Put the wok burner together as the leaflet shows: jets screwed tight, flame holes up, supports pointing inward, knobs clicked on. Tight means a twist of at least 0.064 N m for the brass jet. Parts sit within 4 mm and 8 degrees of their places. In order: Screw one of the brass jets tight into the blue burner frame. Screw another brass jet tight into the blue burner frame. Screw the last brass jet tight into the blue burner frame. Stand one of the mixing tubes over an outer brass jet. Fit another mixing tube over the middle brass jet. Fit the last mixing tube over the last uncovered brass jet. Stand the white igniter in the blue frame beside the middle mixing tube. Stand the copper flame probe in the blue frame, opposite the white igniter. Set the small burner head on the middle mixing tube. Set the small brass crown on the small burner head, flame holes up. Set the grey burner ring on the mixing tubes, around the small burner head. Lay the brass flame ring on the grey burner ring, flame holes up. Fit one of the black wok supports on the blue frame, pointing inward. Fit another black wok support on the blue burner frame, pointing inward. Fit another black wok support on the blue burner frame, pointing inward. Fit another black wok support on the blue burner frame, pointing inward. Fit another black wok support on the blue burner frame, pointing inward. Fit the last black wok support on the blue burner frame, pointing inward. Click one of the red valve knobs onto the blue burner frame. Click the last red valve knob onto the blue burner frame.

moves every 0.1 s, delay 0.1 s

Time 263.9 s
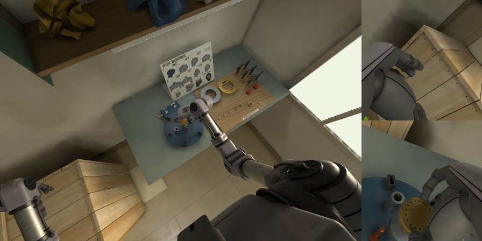C569 R501701322499600495400499497029t516516611i523575610m505545562r488543556l472540550e558651255 L353664215510581443556448435096t515512623i526395624m505394625r484394622l460398603e410632167

R501516501497500499500
R500511501
R500506501499500500500
hold
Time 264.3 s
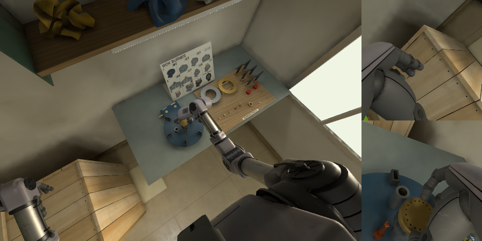C569 R501707322500600491400499497029t516516611i523575610m505545562r488543556l472540550e557651257 L353664215510581443556448435096t515512623i526395624m505394625r484394622l460398603e410632167

hold
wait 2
R500500500501500500500t503526494i498476486
R500501500
R500503500
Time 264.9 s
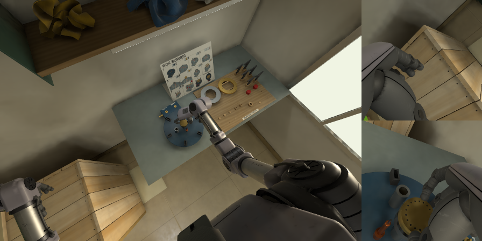C569 R502708322500600492400499497030t516515611i523575609m505545562r488543556l472540550e557651257 L353664215510581443556448435096t515512623i526395624m505394625r484394622l460398603e410632167

R500505500
R500505500
R500505500
R500505501
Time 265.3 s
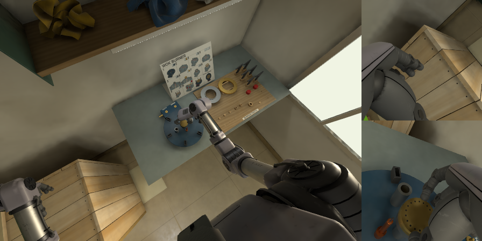C569 R502710322500600491400499497030t516515611i523575609m505545562r488543556l472540550e557651257 L353664215510581443556448435096t515512623i526395624m505394625r484394622l460398603e410632167

R500499500
hold
hold
hold
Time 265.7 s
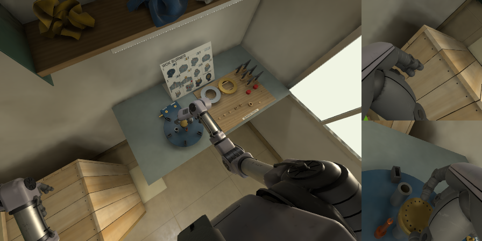C569 R502710322500600492400499497030t516515611i523574609m505545562r488543556l472540550e557651257 L353664215510581443556448435096t515512623i526395624m505394625r484394622l460398603e410632167

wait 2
Rt503523495i498480490
Rt501510499i499491497
Rt500500501i500500501
Rt500499501i500501500
Rt500499502
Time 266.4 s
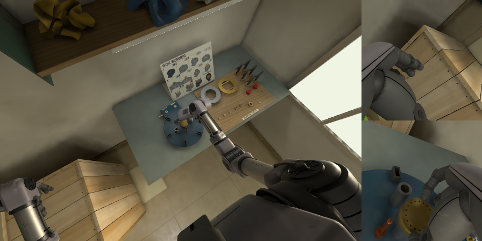C569 R502710322500600492400499497032t516514612i523575610m505545562r488543556l472540550e557651257 L353664215510581443556448435096t515512623i526395624m505394625r484394622l460398603e410632167

R500501500t500499502i500501499
Rt500498504i500502502
Rt500498505i500504504
Rt500497505
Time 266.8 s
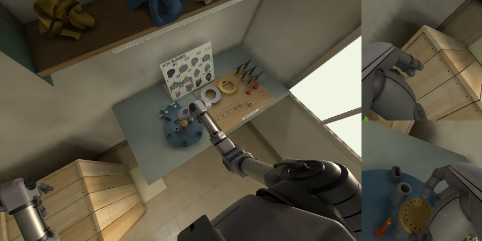C569 R502710322500600492400499497034t515512614i524577609m505545562r488543556l472540550e557651257 L353664215510581443556448435096t515512623i526395624m505394625r484394622l460398603e410632167

Rt500499501i500503504m500499503r500499503l500499503
Rt500501498m500499506r500498506l501498505
Rt500502496i500501502m500500507r500498508l501498506
Rt500501497m500500506l500499505
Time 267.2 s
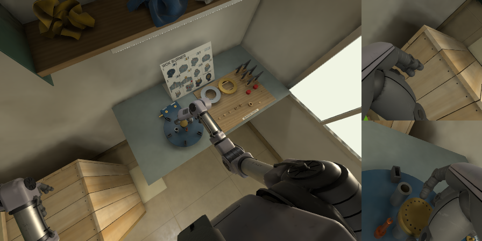C569 R502710322500600492400499497038t515510618i524581615m505544565r488541558l473539553e557651257 L353664215510581443556448435096t515512623i526395624m505394625r484394622l460398603e410632167

Rm500500506r500500504l500499504
R500499500r500500502
R501492500
R502484502500500501500r500500501
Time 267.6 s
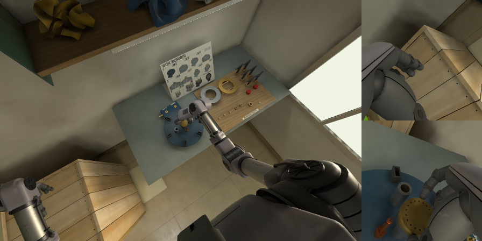C569 R502710322500600492400499497037t515511615i524582615m505544573r489540565l473537559e557651257 L353664215510581443556448435096t515512623i526395624m505394625r484394622l460398603e410632167

R510482512501503503500
R521486524502507506500
R519492521501507506500
R509497509500503503500
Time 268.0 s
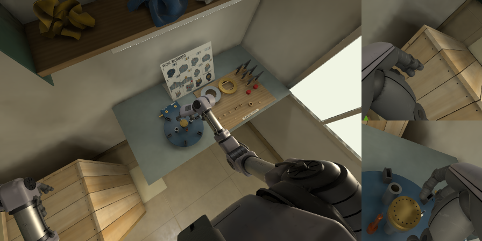C569 R506703327495600493400495501037t515511615i524582615m505544574r489540566l473537559e564650260 L353664215510581443556448435096t515512623i526395624m505394625r484394622l460398603e410632167

hold
hold
hold
Rt500499502i500503503m500500503
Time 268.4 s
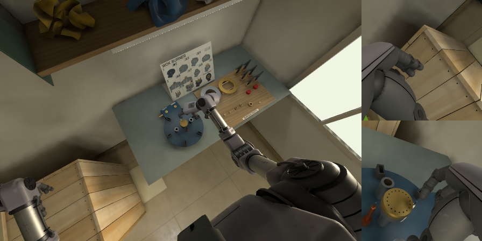C569 R508702330492599494400492504037t515511615i524582615m505544574r489540566l473537559e567649261 L353664215510581443556448435096t515512623i526395624m505394625r484394622l460398603e410632167

Rt500493506i501509508m500503518
Rt500485509i501517509m500520540
Rt500482507i501516506m500544546
Rt500486502i501512501m500556531
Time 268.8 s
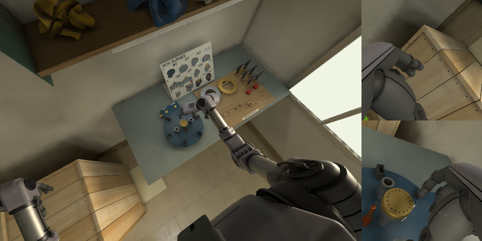C569 R508702330492599494400492504051t515503621i525593624m505547595r489540566l473537559e567649261 L353664215510581443556448435096t515512623i526395624m505394625r484394622l460398603e410632167

Ri501506499m500539510
Rt500496499m500522500
Rm500509499
Rm500505500
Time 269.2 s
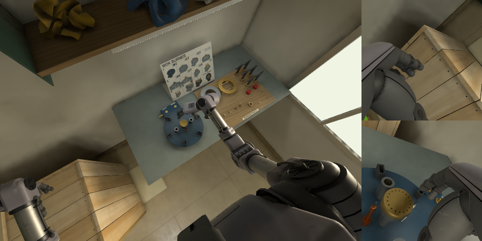C569 R508702330492599494400492504096t515489623i526605624m505601625r489540566l473537559e567649261 L353664215510581443556448435096t515512623i526395624m505394625r484394622l460398603e410632167

R505501506501502501500t500507501i499494501m500496500
R520502523502507506500t500511501i499490501m500491500
R535503539504511510500t500513501i499489501m500488500
R543503547505514512500t500511500i499490500m500489500
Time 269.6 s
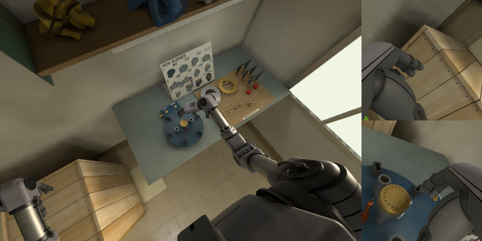C569 R510703333489599495401489508091t515495624i525599625m505601625r489540566l473537559e571648263 L353664215510581443556448435096t515512623i526395624m505394625r484394622l460398603e410632167

R540504546506514512500t500511500i499490500m500489500
R536507542506513511500t500511500i499489500m500489500
R530511534505511508500t500507500i499494500m500489500
R518518520503507505500t500505500i500495500m500495500
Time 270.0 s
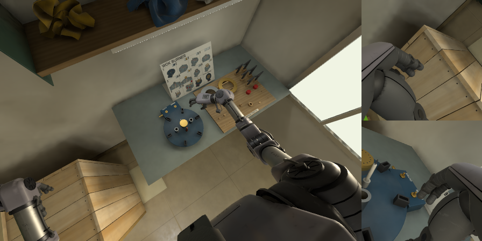C569 R526705352473596506407472525063t515509624i524586625m505587625r489540566l473537559e584641272 L353664215510581443556448435096t515512623i526395624m505394625r484394622l460398603e410632167

R507521508t499500500i500499500m500499500
R500514501t500512499i499493500m500495499r500500499l500500499
Rt500501500i500498500m500498500r500500501l500500501
Rt501508499i500495499m500495499r500499500l500501500
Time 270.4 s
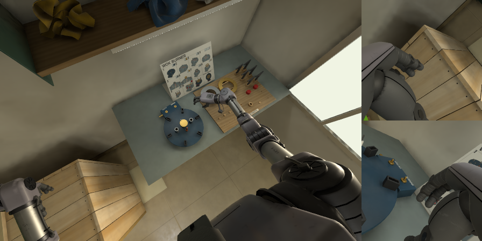C569 R530712358469594510410467529052t515514624i524581625m505581625r489540566l473537559e582640277 L353664215510581443556448435096t515512623i526395624m505394625r484394622l460398603e410632167

Rt500496501i500501500m500501501r500500501l500500501
Rt500497500 B500498500
B500490500
B500476500
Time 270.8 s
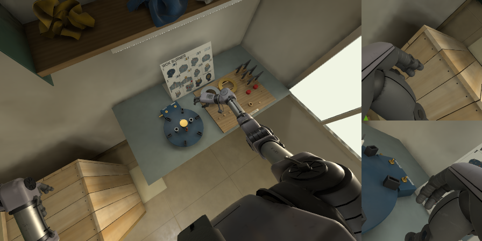C569 R531712358469595510410467529048t515516625i523579625m505579625r489540566l473537560e582640277 L353664215510581443556448435096t515512623i526395624m505394625r484394622l460398603e410632167

B500461500
R503499502 B500450500
B500443500
B500439500
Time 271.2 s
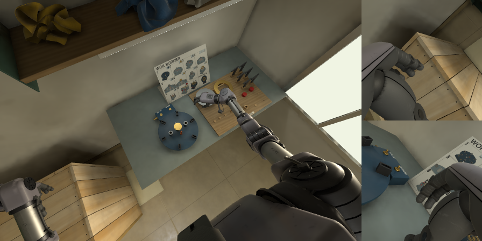C570 R536712360469595510410468530050t515514624i523579625m505579626r489540566l473537560e587640279 L357664219509581443555448435096t515512623i526395624m505394625r484394622l460398603e414632171

B501440500
B501445500
B500456500
B500468500
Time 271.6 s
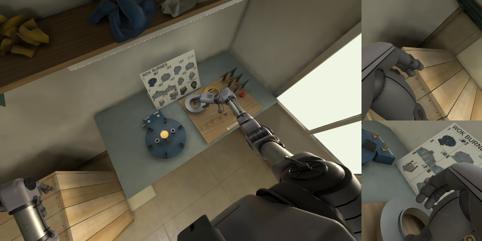C569 R536713366469595511410468530050t515514624i523579625m505579626r489540566l473537560e587641284 L357665225509582443555448435096t515512623i526395624m505394625r484394622l460398603e413634176

B500484500
hold
hold
hold
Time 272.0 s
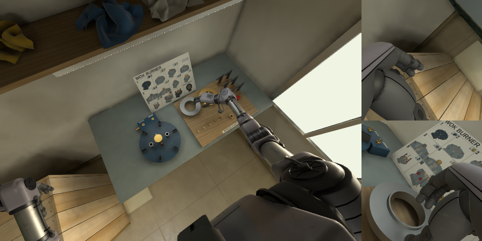C568 R534710366469595510410467530050t515514624i523579625m505579626r489540566l473537560e586638285 L356662224510581443555448435096t515512623i526395624m505394625r484394622l460398603e413631176

hold
hold
R500502500
R500510501
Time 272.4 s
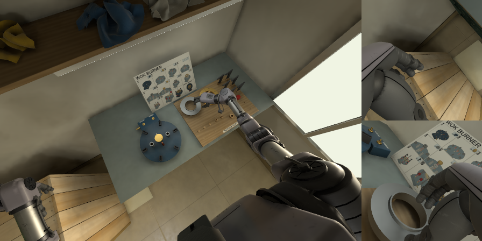C569 R538711362469595510410467530050t515514624i523579625m505579626r489540566l473537560e589639281 L359663221509581443555448435096t515512623i526395624m505394625r484394622l460398603e416632173

R499520501
R499526501
R499525500
R499519500
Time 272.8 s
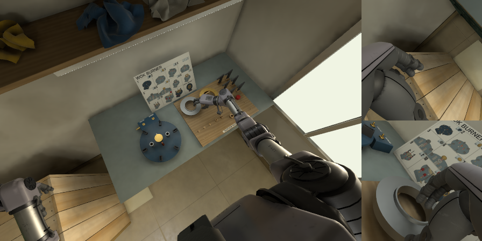C569 R538718363469594510410467530050t515514624i523579625m505579626r489540566l473537560e584638285 L359663221509581443555448435096t515512623i526395624m505394625r484394622l460398603e416632173

R500512500
R500505500
hold
hold
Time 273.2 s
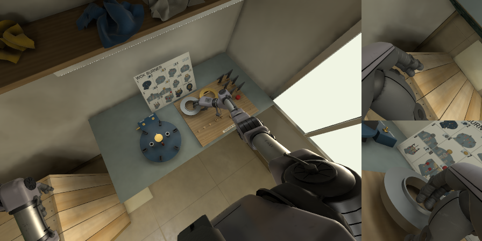C569 R538724363469594511411467530050t515514624i523579625m505579626r489540566l473537560e578635291 L359663221509581443555448435096t515512623i526395624m505394625r484394622l460398603e416632173

Rt500502500i500498500m500498500
Rt500505500i500495500m500495500
Rt500505500m500494500
Rt500504500i500495500m500494500
Rt500504500i499495500m500494500
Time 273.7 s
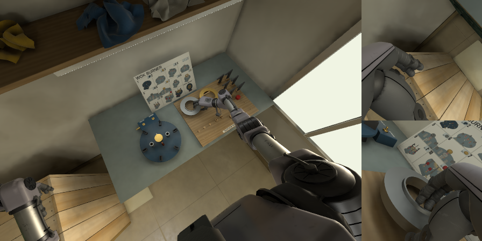C569 R538724363469595510410467530042t515518624i523575626m505575626r489540566l473537560e578635291 L359663221509581443555448435096t515512623i526395624m505394625r484394622l460398603e416632173

Ri499495500m500494500
Rt500504500i499494500m500497500
Rt500499500i499494500m500500499
Rt500508499i500496499m500494498r500500499
Rt502526493i499488496m500486495r500500497l500500498
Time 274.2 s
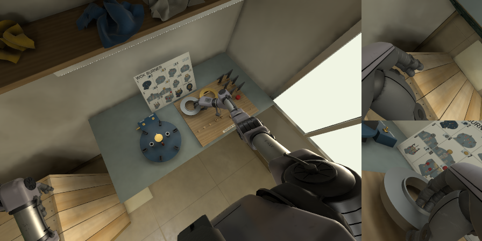C569 R538724363469595510410467530035t515520624i522569626m505570626r489540566l473537560e578635291 L359663221509581443555448435096t515512623i526395624m505394625r484394622l460398603e416632173

Rt504542483i498480492m500478491
Rt505545480i498477492m500477490r500500497l500500497
Rt506545479i498476491m500476489r500500497
Rr500500497l500500498
